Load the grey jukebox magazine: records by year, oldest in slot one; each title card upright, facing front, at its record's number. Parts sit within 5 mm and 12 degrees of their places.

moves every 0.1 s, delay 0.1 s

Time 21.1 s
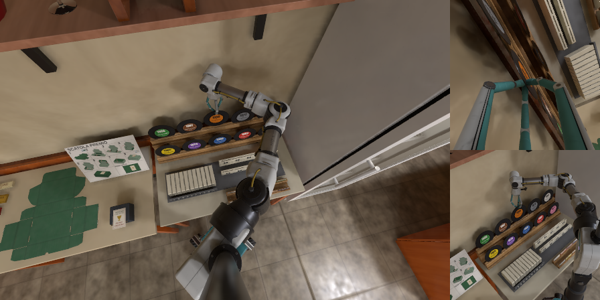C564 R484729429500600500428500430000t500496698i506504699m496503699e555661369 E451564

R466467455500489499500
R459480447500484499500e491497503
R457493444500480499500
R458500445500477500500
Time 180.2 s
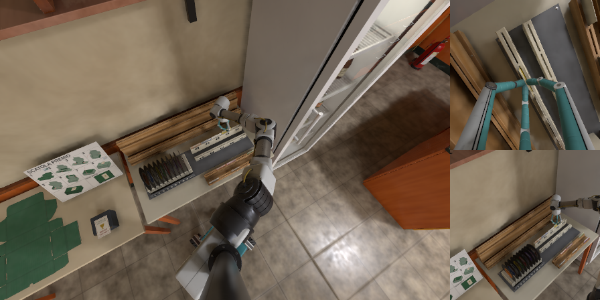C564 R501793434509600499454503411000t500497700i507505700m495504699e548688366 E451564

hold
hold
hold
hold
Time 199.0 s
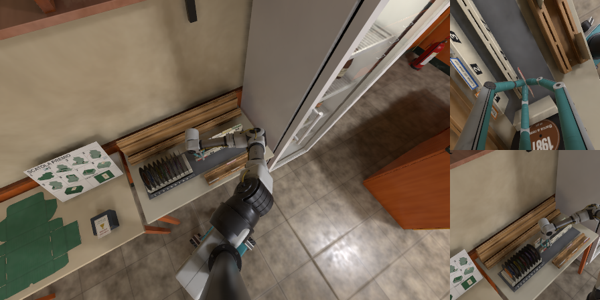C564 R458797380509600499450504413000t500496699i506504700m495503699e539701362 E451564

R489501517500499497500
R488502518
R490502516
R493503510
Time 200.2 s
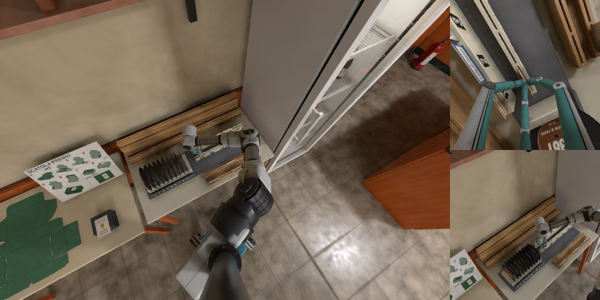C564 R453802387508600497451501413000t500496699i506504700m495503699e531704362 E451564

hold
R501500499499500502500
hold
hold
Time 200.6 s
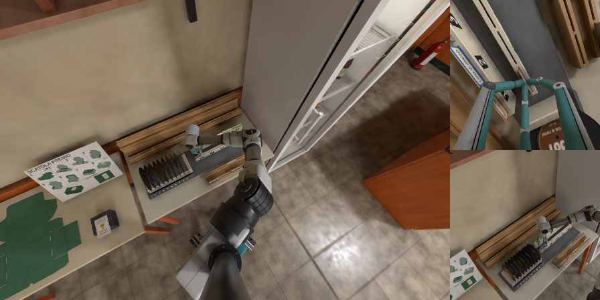C564 R454803387504600495451498413000t500496699i506504700m495503699e534704361 E451564

hold
R500498499t500508497i489493495m510494496
Rt500503499i496498499m503498499
R500497499t500499500i501500500m499500500
R500496499t500499500i501500500m499501500
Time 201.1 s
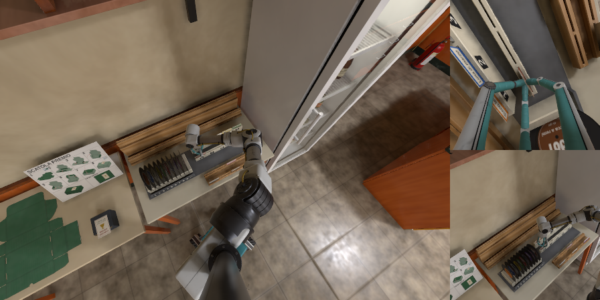C564 R454803387504600495451497413000t500495699i507505700m495503699e534703361 E451564

R500490499t500498500i501501500m499501500
R501483497t500498500i501501500m498501500
R504473491t500493500i504503499m495503500
R509467482t500488500i509504499m490506500e520483506
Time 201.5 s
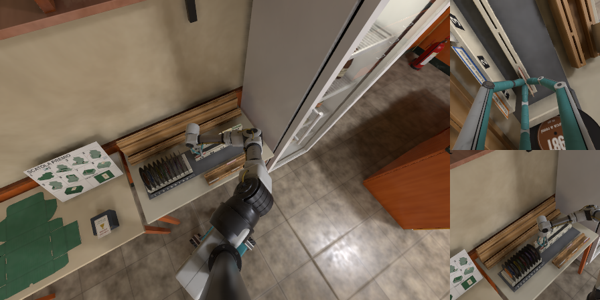C564 R454800387504600495451497413005t500492699i509506700m492504699e535703362 E451564

R518469468501501500500t500487500i510505500m489506500
R525476454
R531486443502501501500
R533492438
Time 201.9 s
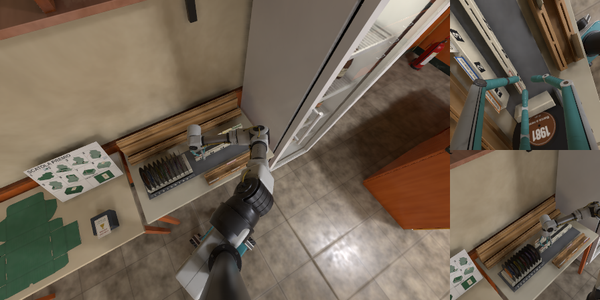C564 R459792378503600496451498413031t500478699i519511700m481511699e543698363 E451564

R534498436502501502500
R534501436
R534505436502501502500
R533509438
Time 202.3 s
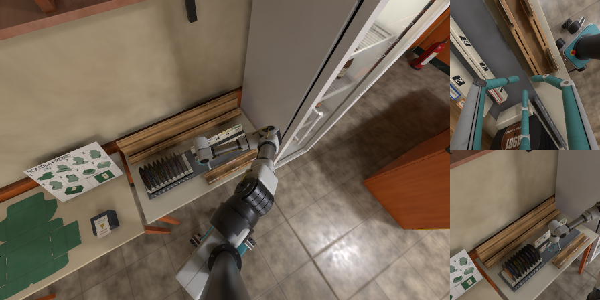C564 R469791359501600499450499414032t500478699i519511700m480511699e555695361 E451564

R529516444501501501500
R524520453
R517522468
R510519481
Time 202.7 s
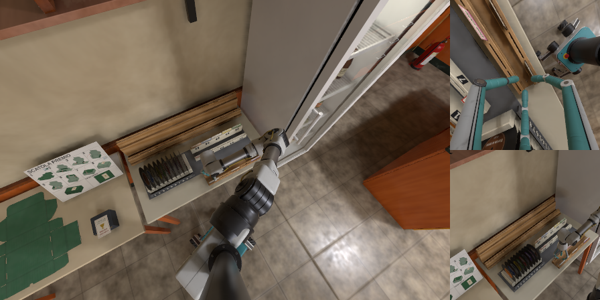C564 R478796343500600500449500414032t500478699i519511700m480511699e562695357 E451564

R504514490
hold
hold
hold
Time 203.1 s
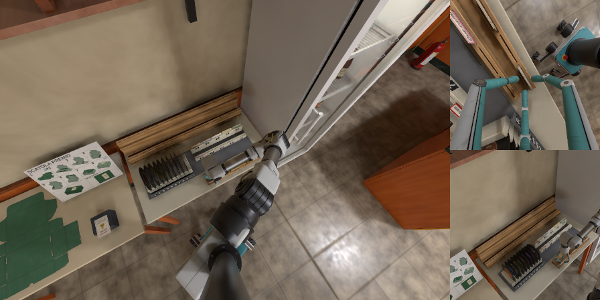C564 R479801340500600500449500414032t500478699i519511700m480511699e564697356 E451564

hold
hold
R500504499t500505500i495497500m504498500
R500510499501500500500
R501516499t500505500i495497500m504498500
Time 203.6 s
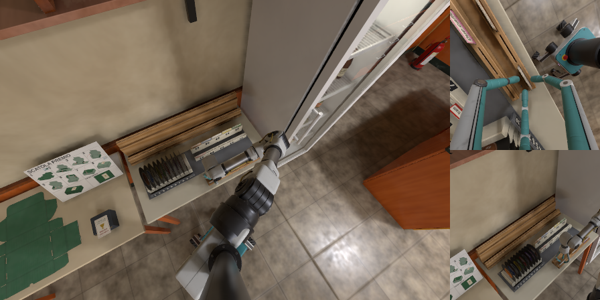C564 R479801340500600500449500414026t500481699i517510700m483510699e563697356 E451564

R501518499t500505500i495497500m504498500
R500516499t500505500i495497500m504498500
R500512499t500505500i495497500m504498500
Rt500505500i495497500m504498500
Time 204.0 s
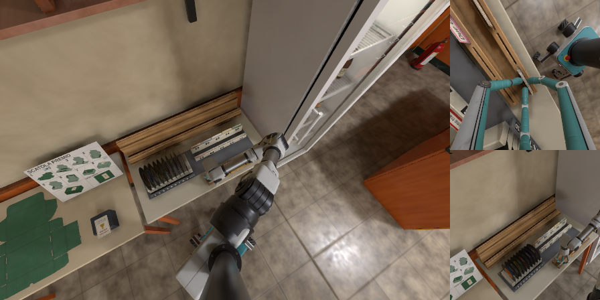C564 R480807340500600500449500414013t500487699i510506700m488507699e563700354 E451564

Rt500505500i495497500m504498500
Rt500505500i495497499m504498500
Rt500499500i499499499m504498500
Rt500499500m504497500
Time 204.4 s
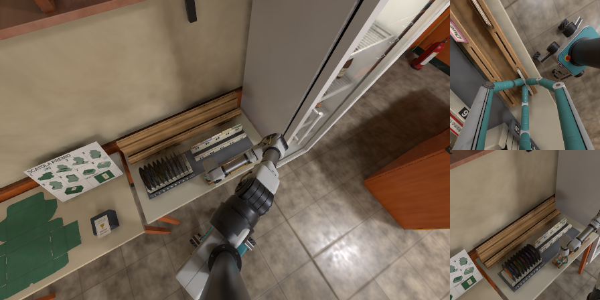C564 R479808340500600500449500414003t500492700i507504700m492505699e562701354 E451564

Rm504497500
Rt500502499i497499499m502499499
Rt500506498i492496497m506497497
Rt500510497i487493495m511495495
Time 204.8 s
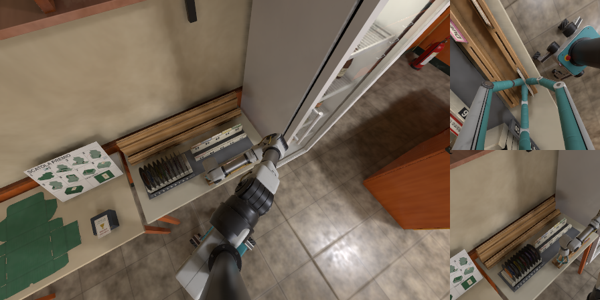C564 R479808340500600500449500414002t500492699i507504700m494502699e562701354 E451564

Rt500510496i485492493m513493494
R500498499
R500496499t500509497i485491494
R500490499i486491494m513494495
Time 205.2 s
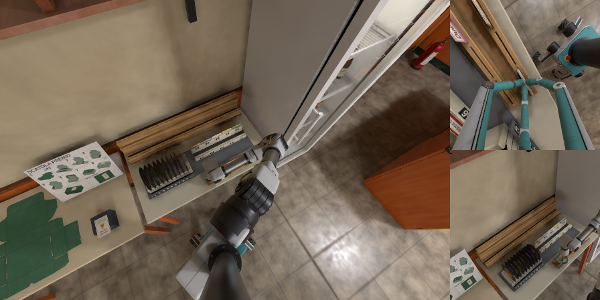C564 R480808340500600500449500414000t500494698i506504699m495502699e562701354 E451564

R500481499
R500467503
R499455508
R499452523500500499500
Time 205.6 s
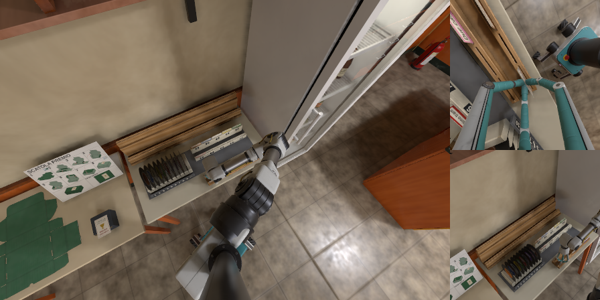C564 R480802341500600500449500414000t500494699i506503699m495502699e563699355 E451564

R497456537499500498500
R497467552499500497500
R496478561499500496500
R496488565500499496500
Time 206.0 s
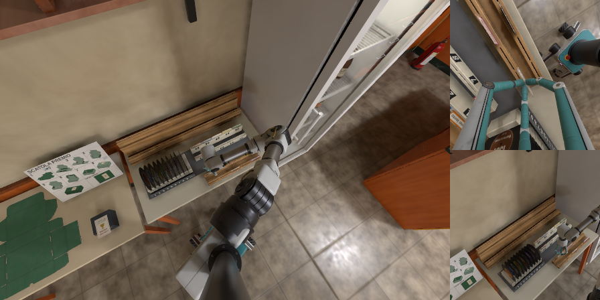C564 R479790353502600500449501414000t500494699i506503699m495502699e564690359 E451564

R495495567500499496500
R495502567500499497500
R495507566500500497500
R496514559
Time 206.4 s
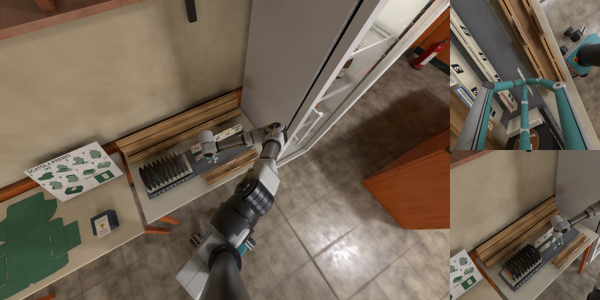C564 R477789373506600499450502414000t500494699i506503699m495502699e560689361 E451564

R497518550501500498500
R498520533
R499518519
R500513508
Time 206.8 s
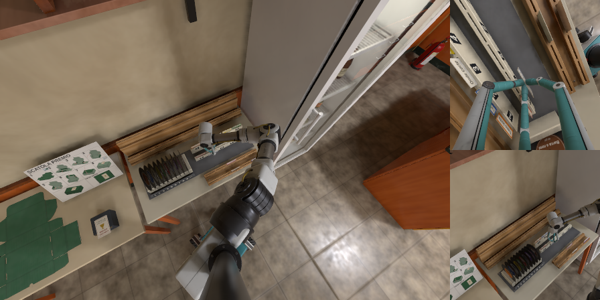C564 R477794388508600499450503414000t500494699i506503699m495502699e554692362 E451564

hold
hold
hold
R500499498500500500500
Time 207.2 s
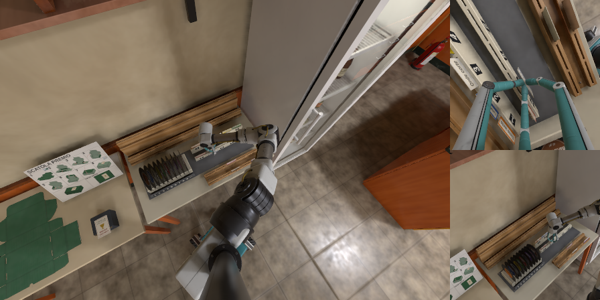C564 R477797390508600500450504414000t500494699i506503699m495502699e553694362 E451564

Rm513495495
hold
R500498499
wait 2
R498499503
R495499507501500499500
R491500512501499498500
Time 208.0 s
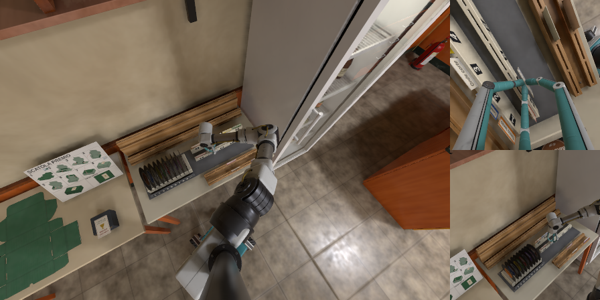C564 R476797390508600499450504414000t500494699i506503699m495502699e552694362 E451564

R489501515501499497500e480505504
R489502516
R490502515
R493503510
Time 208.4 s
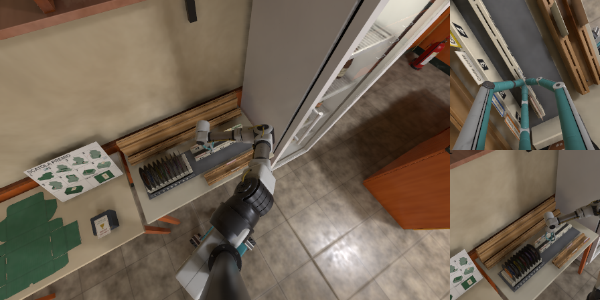C564 R474798395511599500451505413000t500494699i506503699m495502699e548695363 E451564

R496505505501500500500
R497505501
R497505498
R498504498500500502500
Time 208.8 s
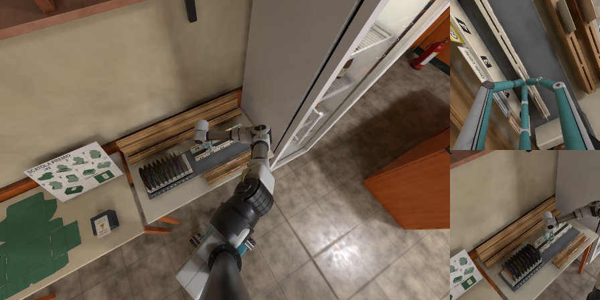C564 R472800397511599501451506413000t500494699i506503699m495502699e544697363 E451564

R501505499499500504500m513496495
R504506500497500506500
R505506501496500507500
R504504501
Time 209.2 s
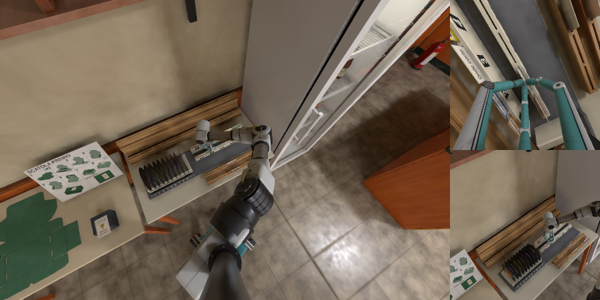C564 R472802397507600499451502413000t500494699i506504699m495502699e545697363 E451564

hold
hold
hold
hold
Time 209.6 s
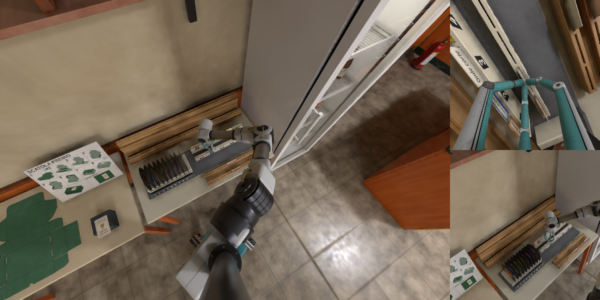C564 R472803398504600497451499413000t500494699i506504699m496502699e547696362 E451564

Rt500504498i493495497m507498497
R500498498t500499500i500500501m500500501
R500497498i501500500m499501500
R500496498t500499500i501501500m499501500
R500489499t500498500i501501499m498501499
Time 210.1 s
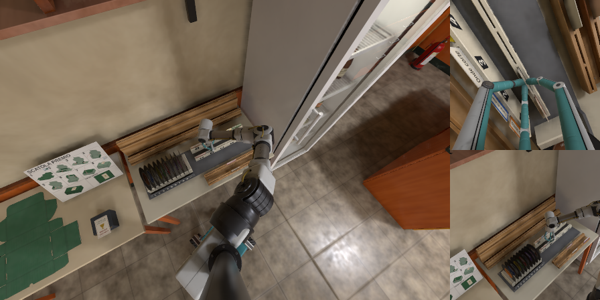C564 R472803398504600497451499413002t500493699i508505700m494502700e547696362 E451564

R502482499t500497500i502501499m498502500
R512472497t500491500i507504499m492505500
R525467493t500487500i511506500m488507500
R544470490m490506500
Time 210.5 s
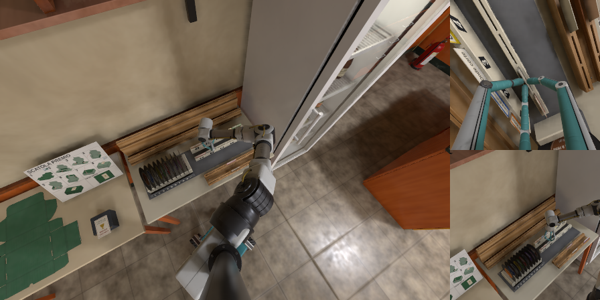C564 R473799397504600497451499413011t500488699i511507699m491505699e549694363 E451564

R558477487500500501500
R568486485501500501500
R572491484501501501500t500500501
R573495484
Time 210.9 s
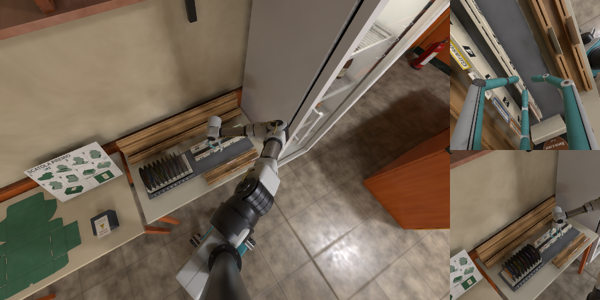C564 R488791395503600497451499413031t500478699i519511699m481511699e564683362 E451564

R573497484500501501500
R573499484500501501500
R574500484501501501500
R574501484
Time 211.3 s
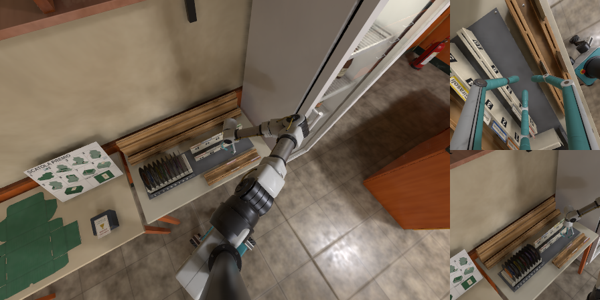C564 R510791391502600498450499414032t500478700i520511699m481511699e578666357 E451564

R574503483501501501500
R573506484
R572509484501501501500
R566513485
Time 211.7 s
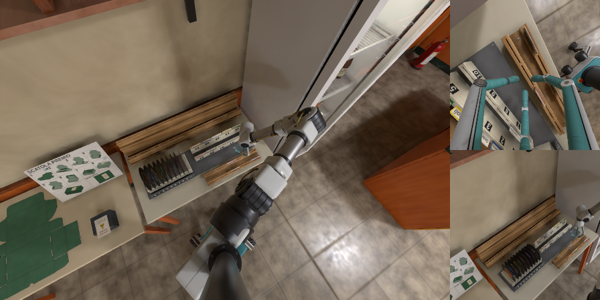C564 R533792386501600499449500414032t500478700i520511699m481511699e584650354 E451564

R558517487
R542519490
R527518493
R513513496
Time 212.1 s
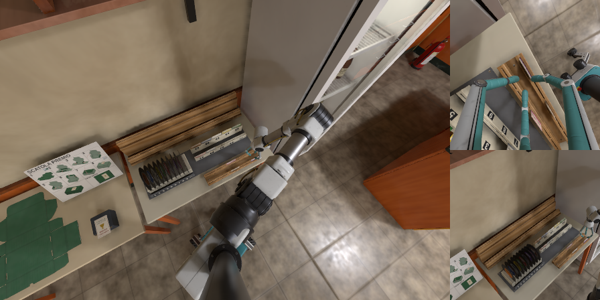C564 R551797383500600500448500414032t500478700i520511699m481511699e585643352 E451564

R505507497
hold
hold
hold
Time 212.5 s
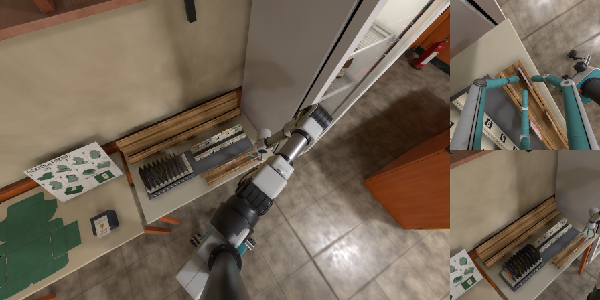C564 R555800382500600500448500414032t500478700i520511699m481511699e585645352 E451564

hold
hold
R499499498
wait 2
R499505498t500506500i496497500m504498501
R499511498
R500517498t500506500i496498500m504498500
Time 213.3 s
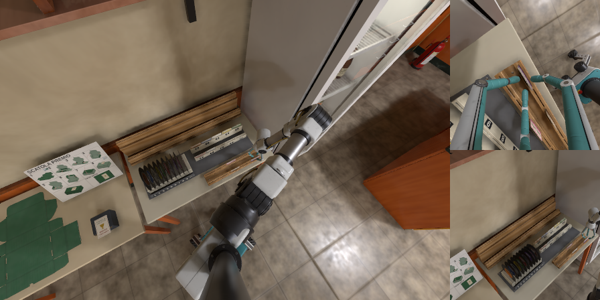C564 R555802382500600500448500414024t500483700i517509699m483510700e585647353 E451564

R500519499t500506500i496498500m505497500
R500516499t500506500i496498500m505497500
R500511498t500506500i496498500m505497500
R500506498t500506500i496498500m505497500
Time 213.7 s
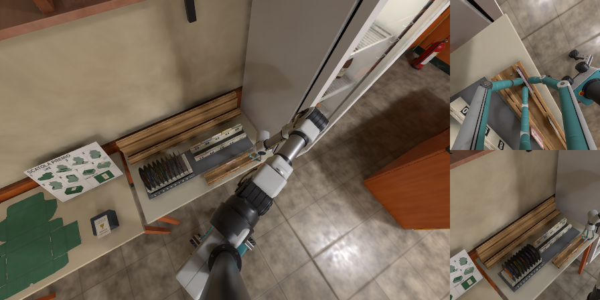C564 R554807382500600500448500414012t500490700i512507699m488507700e584651353 E451564

Rt500506500i496498500m505497500
Rt500505500i496497500m505497500
Ri496497500m505497500
Rt500504498i497498498m504498498
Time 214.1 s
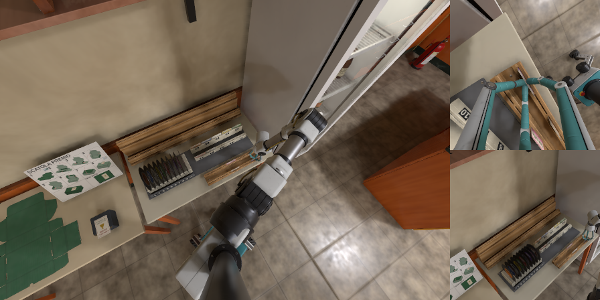C564 R555808382500600500448500414002t500495700i509505700m494504700e584652353 E451564

Rt500508496i492495496m509495495
Rt500511495i487493494m513492493
Rt500511495i487492494m514491493
Rm513491494
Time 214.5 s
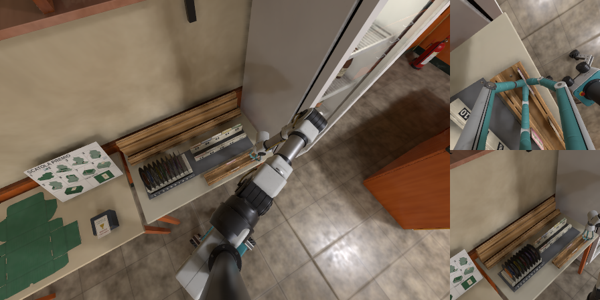C564 R555808382500600500448500414000t500497699i507505699m495504699e584652353 E451564

hold
R500498498
R500495498
R500489498
R499480498
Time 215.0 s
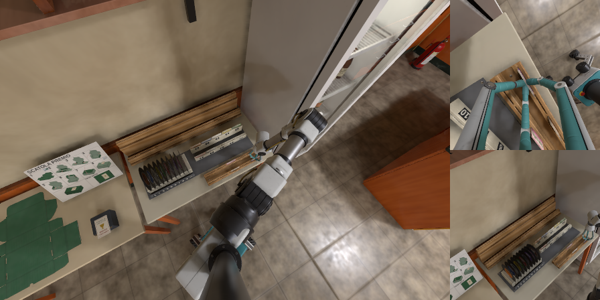C564 R555808382500600500448500414000t500497699i507505699m495504699e584652353 E451564

R496465497
R490453495e506466491
R474450493500499499500
R458456493500499498500
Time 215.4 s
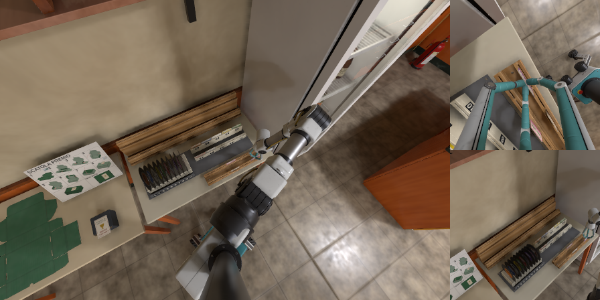C564 R553798382500600500448500414000t500497699i507505699m495504699e585642351 E451564

R444468497
R436480503499499497500
R431490511
R430497516499500497500
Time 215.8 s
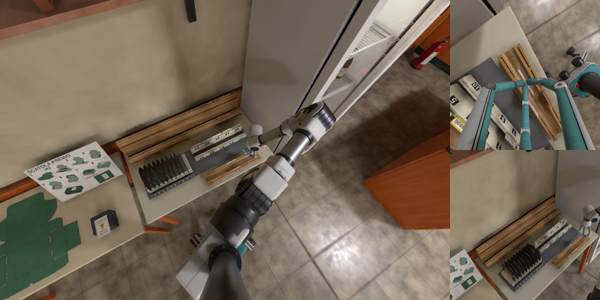C564 R539788382502600500449501414000t500497699i507505699m495504699e585642351 E451564

R431501522500500497500
R432503525500500497500
R434506529500499497500
R436509530500499497500
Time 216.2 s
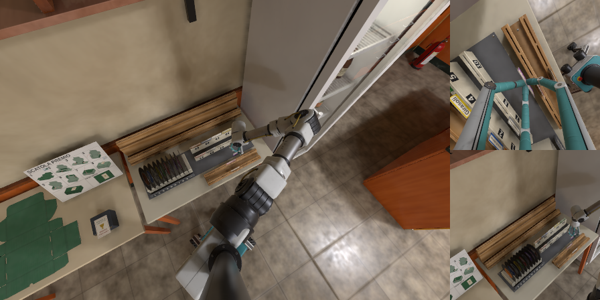C564 R516789389506600499449502414000t500497699i507505699m495504699e578665357 E451564

R442513529
R451516526501500498500
R465517519
R479516512
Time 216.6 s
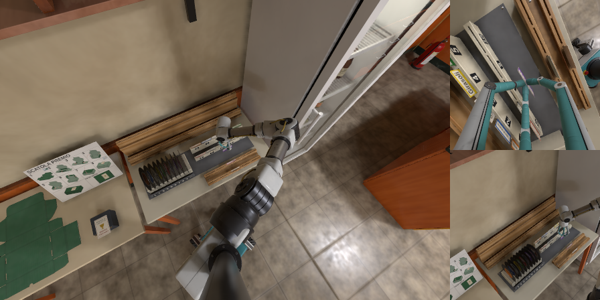C564 R501792397508600499450503413000t500497699i507505699m495504699e569679360 E451564

R489511506
hold
hold
hold
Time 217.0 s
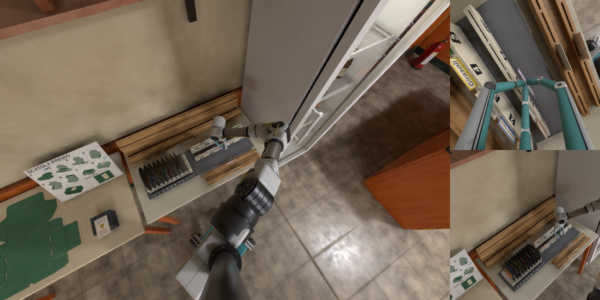C564 R495797400509600499450504414000t500497699i507505699m495504699e563686361 E451564

hold
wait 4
R501498499
hold
hold
